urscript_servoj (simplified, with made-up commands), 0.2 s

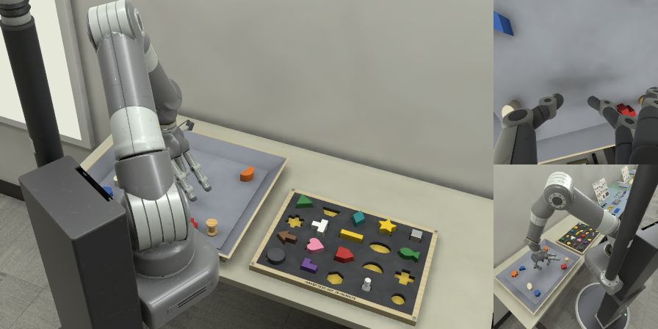R joints -70 44 -20 109 13 38 109, 366 405 886, 0 -4 -100, 11 -99 4, 44, tips 0 -35 176, 30 122 159, 0 32 178, -30 125 157. Torso joints 839. Base. Camera -369 -734 2042, 52 57 -64, 75 -66 2
servoj([-1.2193, 0.7677, -0.3457, 1.8959, 0.2270, 0.6689, 1.9098])
rq_move(182)
set_thumb([0.000, -0.035, 0.176])
set_index([0.030, 0.122, 0.159])
set_middle([0.000, 0.032, 0.178])
set_ring([-0.030, 0.125, 0.157])
set_torso([0.839])
set_base([0.000, 0.000, 0.0000])

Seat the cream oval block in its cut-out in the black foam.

servoj([-1.3273, 0.8142, -0.3659, 1.8025, 0.2277, 0.7327, 2.0226])
set_thumb([0.000, -0.035, 0.175])
set_index([0.030, 0.125, 0.156])
set_middle([0.000, 0.033, 0.178])
set_ring([-0.030, 0.124, 0.157])
set_base([0.000, 0.000, 0.0002])
